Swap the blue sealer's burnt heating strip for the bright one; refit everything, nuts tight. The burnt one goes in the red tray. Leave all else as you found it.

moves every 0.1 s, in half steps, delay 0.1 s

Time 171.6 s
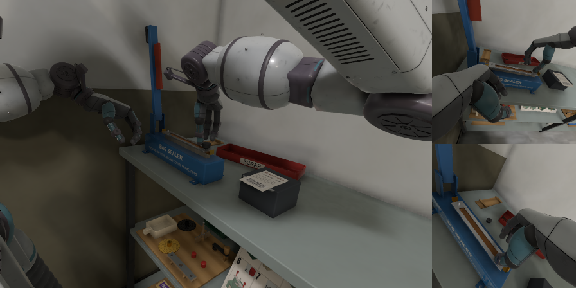C517 R500550440500600500540500592037t526528654i534585654m509585654e572498333 L438554433553570452441489420030t521467653i530417655m506417655e322536352

R532504506e512488486
R535504496t492508498e513490478
R528502484t494502500e513494470
R518500477t496498500e510496470
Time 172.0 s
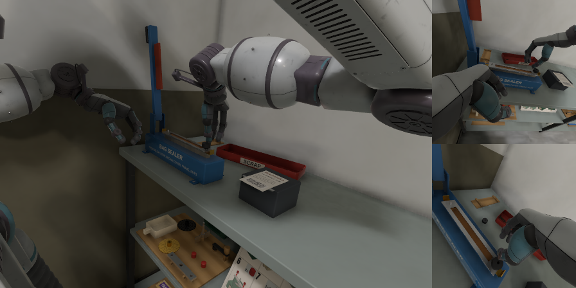C517 R506550440500600500540500592026t521539652i534585654m509585654e574496330 L439554433553570452441489420030t521467653i530417655m506417655e322536352

R505500474t498495501e508498474
R494500472t499492501e506500481
R485502476t500489502
R477502482t502488502
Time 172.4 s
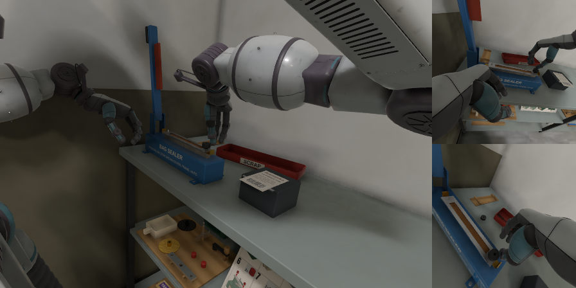C517 R506550435500600501540499592026t517539651i534585654m509585654e575495326 L438554433553570452441489420030t521467653i530417655m506417655e322536352

R468504491t504487503
R466504501t506489503
R470506513t508492502
R478508524t509496501
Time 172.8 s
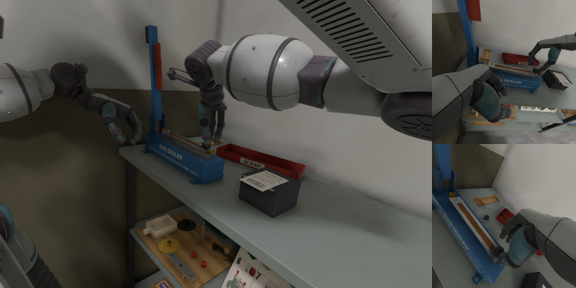C517 R500550435500600500539500592041t519523654i534585654m509585654e573497329 L438554433553570452441489420030t521467653i530417655m506417655e322536352

R492508529t508500500
R503504530t506505500
R515502524t503508499e502492509
R523502518t500510499e506488498
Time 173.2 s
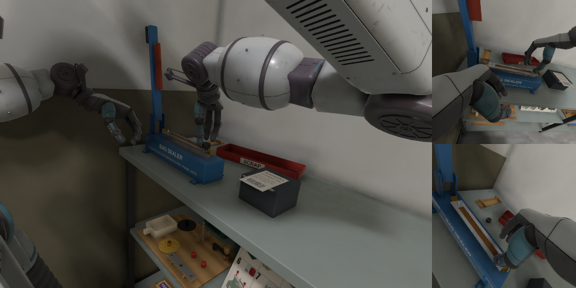C517 R500550440500600500540500592043t528522654i534585654m509585654e572498333 L438554433553570452441489420030t521467653i530417655m506417655e322536352

R529502508t497511499
R532502499t493510499
R529504486t490508499
R525504476t488503499
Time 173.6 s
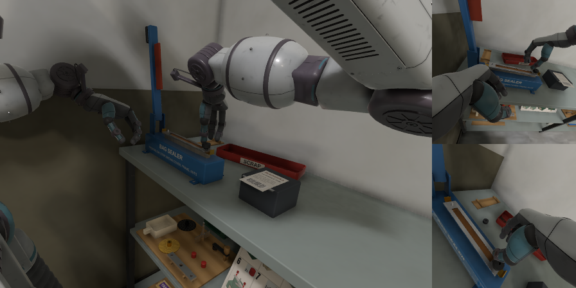C517 R505550440500600500540500592028t529537653i534585654m509585654e574496330 L438554433553570452441489420030t521467653i530417655m506417655e322536352

R510504470t489498500
R497502470t490493501
R485504474t492489502
R476504481t497488502e498504501
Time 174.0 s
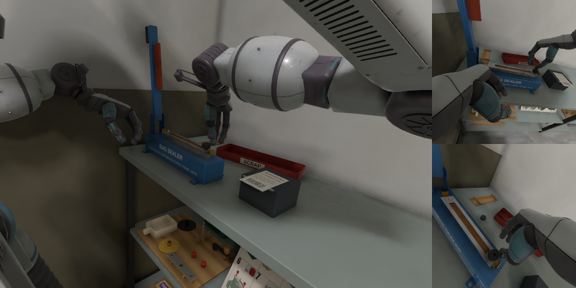C517 R506550435500600500540500592026t516538652i534585654m509585654e575496325 L439554433553570452441489420030t521467653i530417655m506417655e322536352

R471504492t501488502
R470502503t504490502
R472504513t507493502
R477506522t509496501
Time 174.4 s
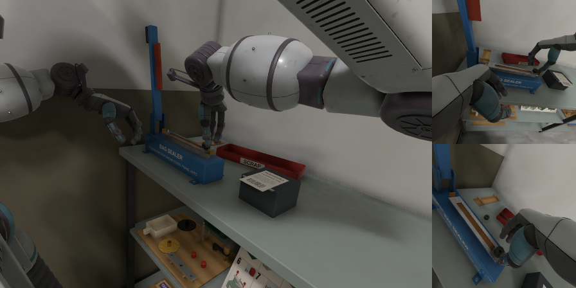C517 R501550435500600500539500592041t513524653i534585654m509585654e573497329 L438554433553570452441489420030t521467653i530417655m506417655e322536352

R489506528t510501501
R502506529t510505500
R515506526t508509500
R524506519t505512499
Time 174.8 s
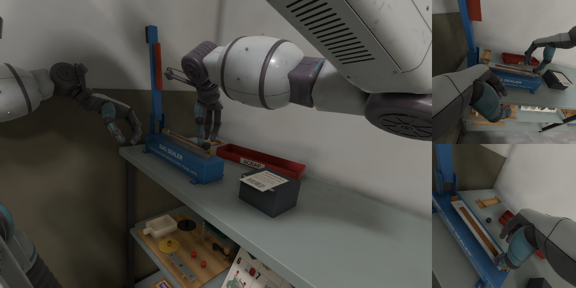C517 R500550439500600499539501592045t525520654i534585654m509585654e572498333 L438554433553570452441489420030t521467653i530417655m506417655e322536352

R530506510t500514498e509490488
R533506498t495514498
R529506486
R522506476t489504499
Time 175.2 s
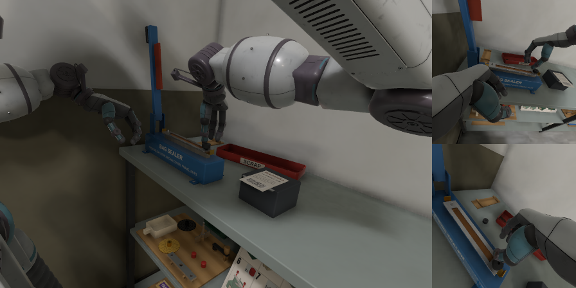C517 R505550440500600500540500592027t528537652i534585654m509585654e574496330 L438554433553570452441489420030t521467653i530417655m506417655e322536352

R508504471t491499500
R498502471t491494501
R484504475t493490502
R476504481t497488503
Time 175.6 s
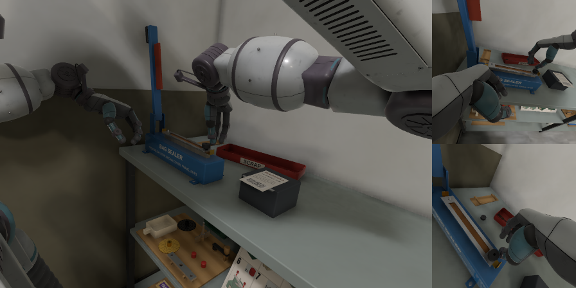C517 R505550434500600500540500592025t516539651i534585654m509585654e575496325 L439554433553570452441489420030t521467653i530417655m506417655e322536352

R471504492t500488503e492506513
R470504503t504488503e490506523
R471504514t507490502e489508528
R477508522t509493501e487510530
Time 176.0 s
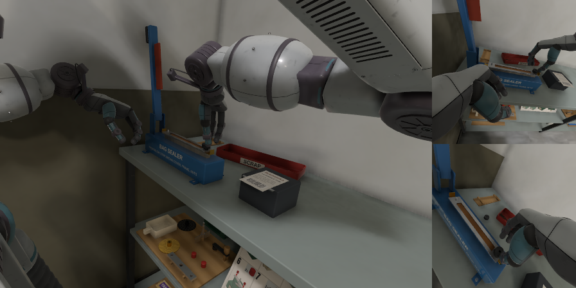C517 R501550435500600500540500592037t513528653i534585654m509585654e573497329 L438554433553570452441489420030t521467653i530417655m506417655e322536352

R490508527t511497501
R502508529t510501500
R512508523t509505500
R522508519t507508500
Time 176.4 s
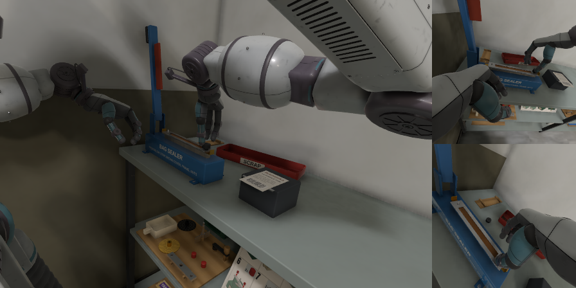C517 R500550439500600499539501592047t522518654i534585654m509585654e572497333 L438554433553570452441489420030t521467653i530417655m506417655e322536352

R527508510t505513499
R531510502t501518499
R531510492t496522498
R525510484t494524497e512496469
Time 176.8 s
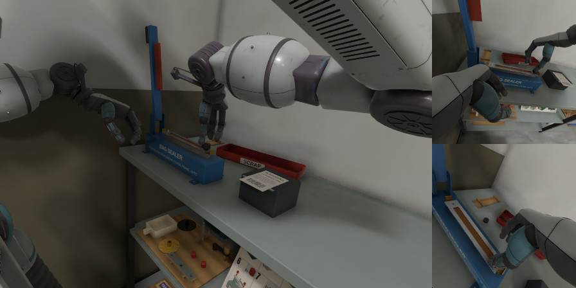C517 R504550439499600499540502592048t535516655i534585654m509585654e573496330 L438554433553570452441490420030t521467653i530417655m506417655e322536352

R519510478t488526496e511496472
R512510479t486526496
R501510482t484525495
R489512488t486524495
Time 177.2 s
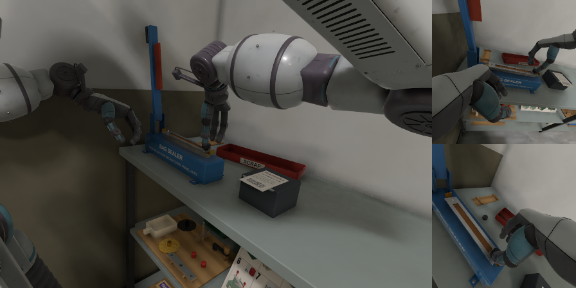C517 R504550434499600499540501592034t526530653i534585654m509585654e575496326 L438554433553570452441490420030t521467653i530417655m506417655e322536352

R482512499t490519495
R480510510t491515496
R484510519t495511497
R488510527t500509498
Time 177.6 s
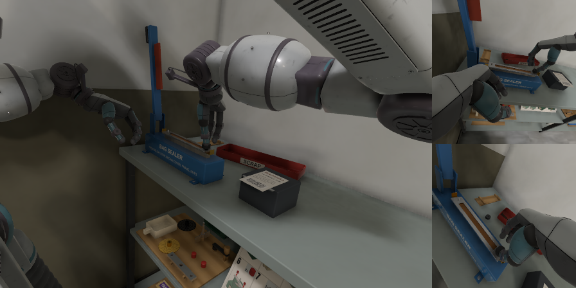C517 R500550434499600499540501592028t512537651i534585654m509585654e573498329 L438554433553570452441490420030t521467653i530417655m506417655e322536352

R497508532t505509498e492500523
R503508533t509510499
R505508526t513513499
Rt516517498
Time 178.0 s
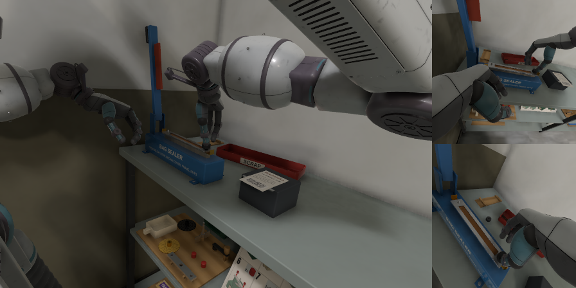C517 R500550438500600498540501592040t508524653i534585654m509585654e572497333 L438554432553570452441490420030t521467653i530417655m506417655e322536352

Rt519521498
Rt521523497
R497508512t522524496
Rt523526495
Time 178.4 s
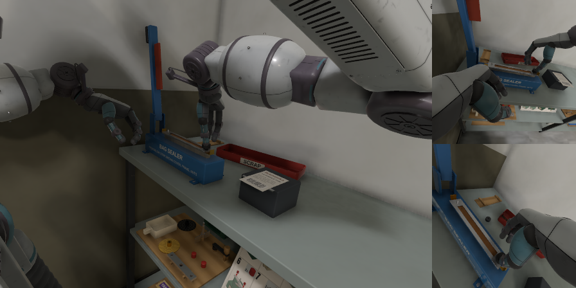C517 R501550438500600498539502592041t512523653i534585654m509585654e572497333 L439554432553570452441490420030t521467653i530417655m506417655e322536352

Rt523528494
Rt519530493
Rt505519495
Rt492490503
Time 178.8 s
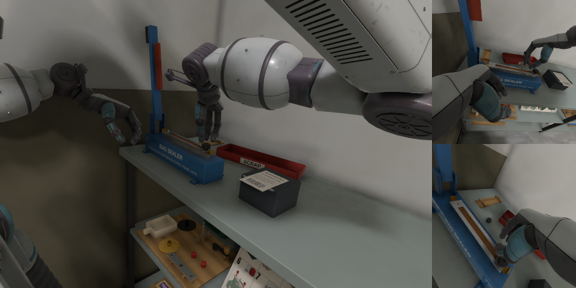C517 R500551440500600499540501592014t535551648i534585654m509585654e572498333 L438554433553570452441489420030t521467653i530417655m506417655e322536352

R508500501t488482505
R516500505t489482504
R525500506t494490502
R527502500t495493501
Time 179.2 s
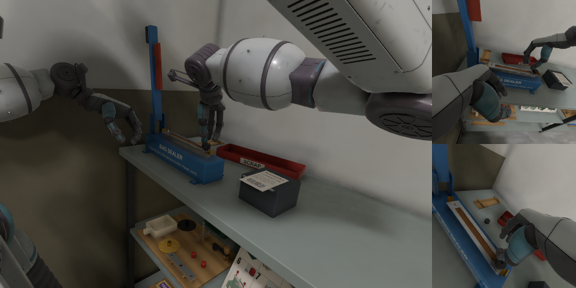C517 R503551441500600500540500592030t525535652i534585654m509585654e572497332 L438554433553570452441490420030t521467653i530417655m506417655e322536352

R526504488t494493501
R520504477t494493501
R510502470t494491501
R499504468t494489502e509496478
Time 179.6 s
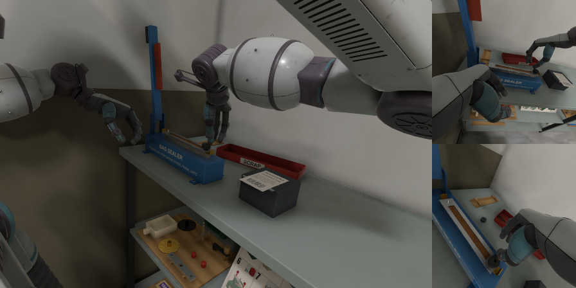C517 R507550438500600500540500592027t521537652i534585654m509585654e574496327 L438554433553570452441489420030t521467653i530417655m506417655e322536352

R487504472t497487502
R479504478t500489502
R472504489t502492501
R469504499t504495501
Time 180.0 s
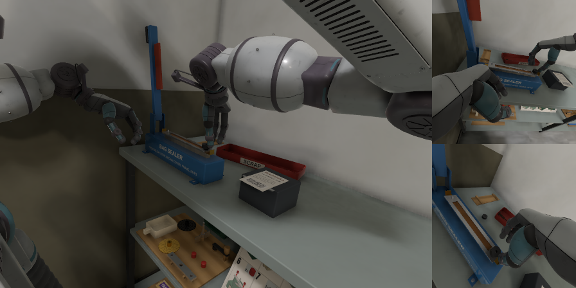C517 R503551433500600500540500592041t516524654i534585654m509585654e574497326 L438554433553570452441489420030t521467653i530417655m506417655e322536352

R473502510t506499501
R479500518t505502500
R489500526t505505500
R499500528t503507500
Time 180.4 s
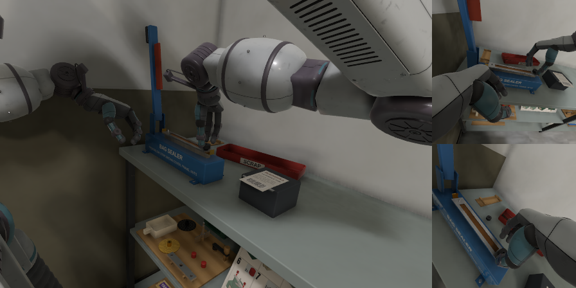C517 R499551436500600500540500592044t521521654i534585654m509585654e572499331 L438554433553570452441489420030t521467653i530417655m506417655e322536352

R510500527t503510499e500492513
R520502523t501512499e504488505
R528502514t499514498
R534504505t496515498
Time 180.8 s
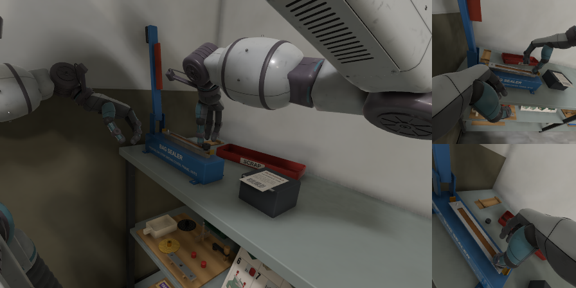C517 R501551440500600500540500592042t528523654i534585654m509585654e572497333 L438554433553570452441490420030t521467653i530417655m506417655e322536352

R535504494t493515497
R534504485t489516497
R529506478t484516497
R524504475t481515497
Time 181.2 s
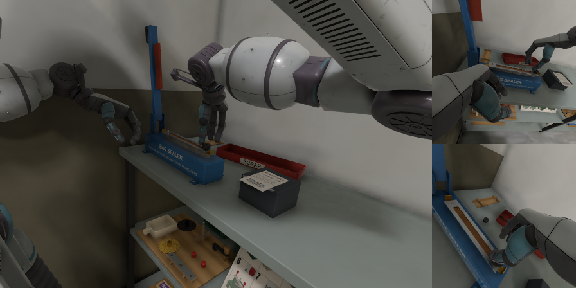C517 R503550438499600500540500591035t539529653i534585654m509585654e573497329 L438554433553570452441490420030t521467653i530417655m506417655e322536352

R521496474500486497500t477513497
R519486476500468497500t475509498e528462461
R513482478500458497500t471504499e532450463
R505486476499456498500t468499499
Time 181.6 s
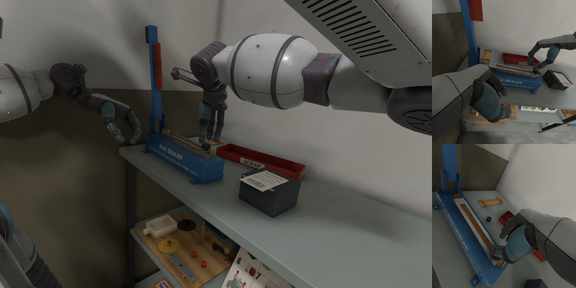C517 R505548434500600501526499597023t520542651i534585654m509585654e577492323 L438554433553570452441490420030t521467653i530417655m506417655e322536352

R479496478498454501500t497492501
R470502483500456500500t507490502
R477504490500470500500
Rt505496501
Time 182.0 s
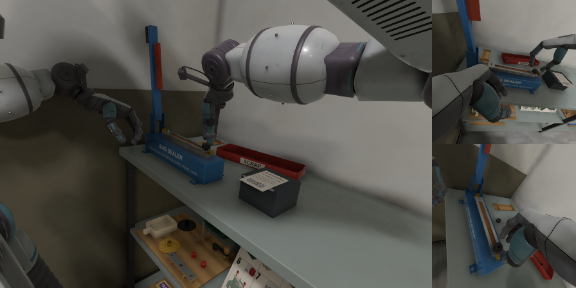C517 R500548430500600500499500600032t519533652i534585654m509585654e580488319 L438554433553570452441489420030t521467653i530417655m506417655e322536352

R500506500t502498501
R502514499
R500520500
R499520498
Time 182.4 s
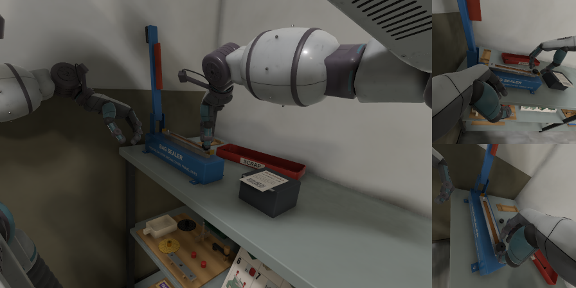C517 R500551430500600500498500600034t521531653i534585654m509585654e580489319 L439554433553570452441489420030t521467653i530417655m506417655e322536352

R497514500
R500508500
hold
Rt501501500m500499500
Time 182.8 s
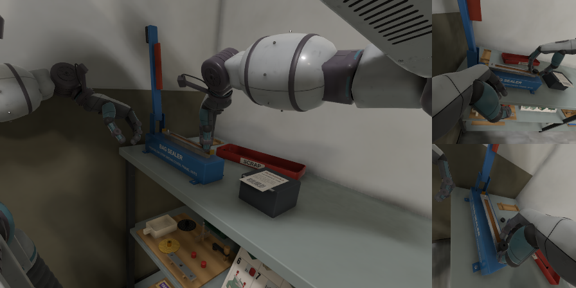C517 R500553430500600500498500600034t521531653i534585654m509585654e579490318 L438554433553570452441489420030t521467653i530417655m506417655e322536352

Rt501505500i500497500m500496500
Rt500508500i500493500m501492500
Rt500511500i500490500m501490500
Rt500510500i500489500m500493500
Rt500498500i500496500m499500500
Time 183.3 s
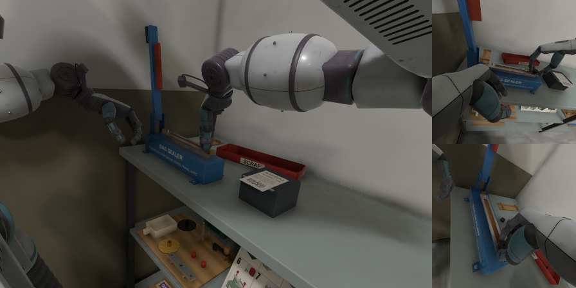C517 R500552430500600500498500600020t521537654i534577655m510577655e579490318 L438554433553570452441489420030t521467653i530417655m506417655e322536352

Rt501513496i499496498m499493497
Rt503529489i498489495m499486493
Rt503534487i497487495m499484493
Rt504534487i498486495
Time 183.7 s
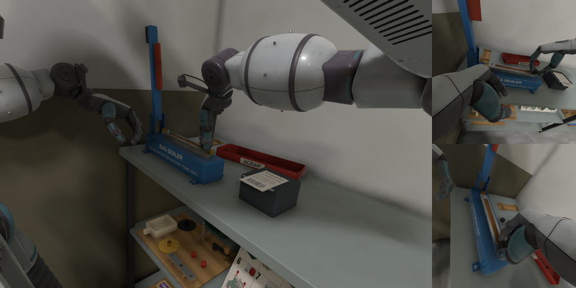C517 R500553430500600500498500600018t522538653i534576654m509576654e579490318 L438554433553570452441489420030t521467653i530417655m506417655e322536352

R498498501500502500500t504537485i497484494m499482492
R500498503500526500500t504538484i497483494e490518513
R500500503500560500500t505540482i497482493m499481491
R500498503500582500500t506542481i497481493m499480490e458566544
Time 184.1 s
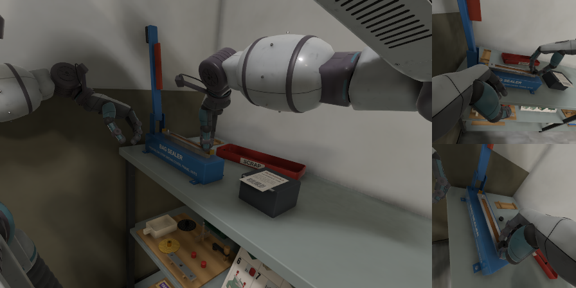C517 R500553430499600500516500599017t520539653i534575654m508576654e577495320 L438554433553570452441489420030t521467653i530417655m506417655e322536352

R501498502499588498500i497482493m499479490
R501498502500588497500e443566568
R501498502500588497500
R503498500499572498500e444552562
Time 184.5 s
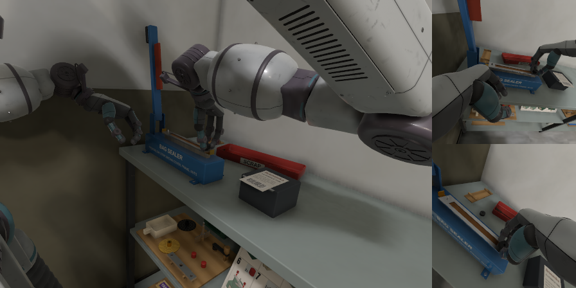C517 R500553430499600501569500573014t515540652i534573653m509576654e566509331 L438554433553570452441489420030t521467653i530417655m506417655e322536352

R503498500498552497500t513541482
R504498499498538497500
R504496499499534498500e476510531
R502496499499532498500t515541481m499478489e498470544
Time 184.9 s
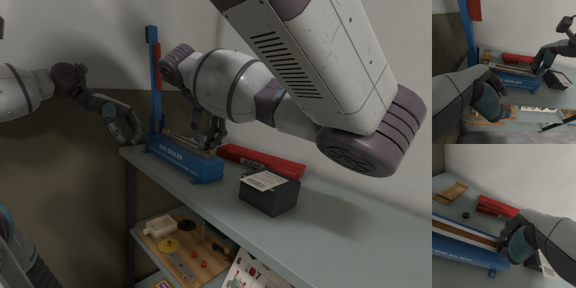C517 R500553430499600501587500549014t514541652i534573653m509576654e559515339 L438554433553570452441489420030t521467653i530417655m506417655e322536352

R503498498499528498500e521428557
R504498499499518498500t516541481m498478489e521438544
hold
Rt518541481
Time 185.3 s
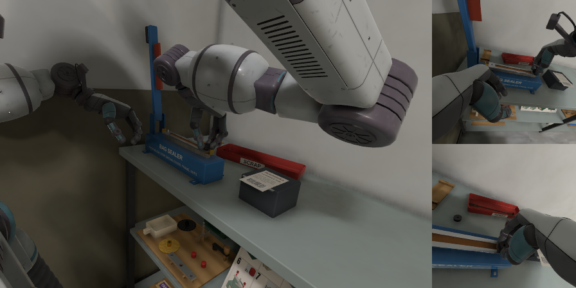C517 R500553431500600501593500538014t514541652i535573653m510577654e562505346 L438554433553570452441489420030t521467653i530417655m506417655e322536352

hold
Rt517537485i496485494m498480490
Rt507518495i498493498m499491496
Rt499500500i500499500m501500500
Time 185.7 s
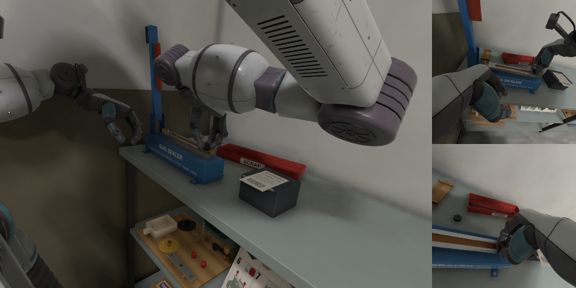C517 R500553431500600500593500538015t515540652i535573654m509576654e562505347 L438554433553570452441489420030t521467653i530417655m506417655e322536352

Rt499500500i500501500m501501500
R503498498t500500499
Rt501501499i500501500m500501500
Rt500500499i500502500m500502500
Rt501495500i500506500m500506500
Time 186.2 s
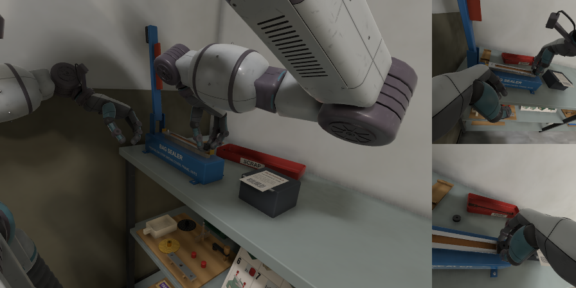C517 R500553430500600500593500537019t514537652i535575654m510578655e562505347 L438554433553570452441489420030t521467653i530417655m506417655e322536352

Rt505492500i500512500m500508500
Rt506493501i498512500m500505500
Rt505497501i499505501
Ri499499501
